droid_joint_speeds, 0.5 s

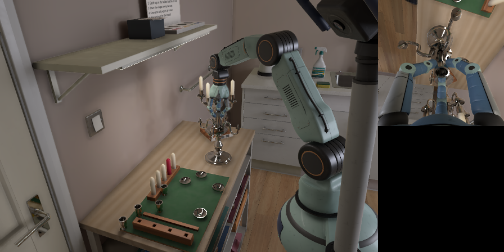R joints 39 27 82 5 65 -24, 438 -344 255, 3 0 -100, 96 -28 3, 22, tips 0 -18 146, 17 9 147, -16 12 147. Torso joints 309. Base. Camera 82 816 775, 37 -82 -43, -92 -39 -4

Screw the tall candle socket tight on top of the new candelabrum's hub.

[0.00, 0.01, -0.01, 0.00, 0.01, 1.96, 0.95, 0.000, 0.000, 0.000, -0.001, 0.003, -0.001, 0.000, 0.000, 0.000, 0.000, 0.000, 0.000, 0.000]
